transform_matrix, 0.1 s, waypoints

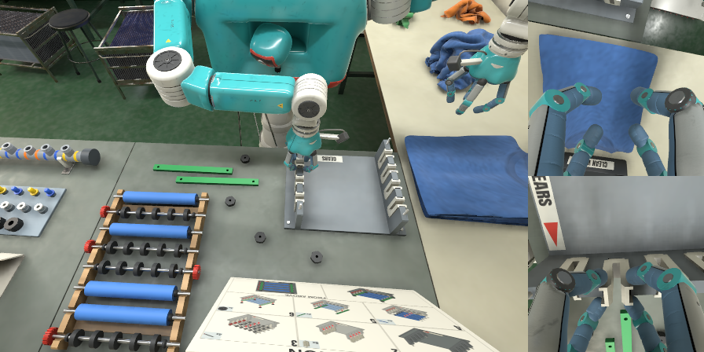R 394 83 856, -1 0 -100, 69 -72 0, 27, tips 0 -20 123, 22 0 123, 0 21 123, -22 0 122. L 305 440 1001, 1 0 -100, -54 -84 0, 42, tips 0 27 123, 27 0 123, 0 -28 123, -27 0 123. Base. Camera 823 50 1417, -56 -8 -83, -11 99 -3
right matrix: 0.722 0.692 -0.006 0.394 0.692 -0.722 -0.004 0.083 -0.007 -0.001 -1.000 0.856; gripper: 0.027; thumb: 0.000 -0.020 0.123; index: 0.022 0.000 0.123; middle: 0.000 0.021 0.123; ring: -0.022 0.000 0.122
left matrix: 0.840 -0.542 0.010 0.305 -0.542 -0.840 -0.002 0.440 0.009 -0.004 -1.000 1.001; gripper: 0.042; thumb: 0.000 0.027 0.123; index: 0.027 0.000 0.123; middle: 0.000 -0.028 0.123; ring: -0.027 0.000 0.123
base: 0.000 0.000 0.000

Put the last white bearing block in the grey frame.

right matrix: 0.718 0.696 -0.003 0.394 0.696 -0.718 -0.003 0.083 -0.004 0.000 -1.000 0.847; gripper: 0.012; thumb: 0.000 -0.016 0.121; index: 0.015 0.001 0.120; middle: 0.000 0.014 0.120; ring: -0.016 0.001 0.120
left matrix: 0.838 -0.546 0.011 0.305 -0.546 -0.838 -0.001 0.439 0.010 -0.006 -1.000 1.000; middle: 0.000 -0.027 0.122
base: 0.001 0.000 0.000
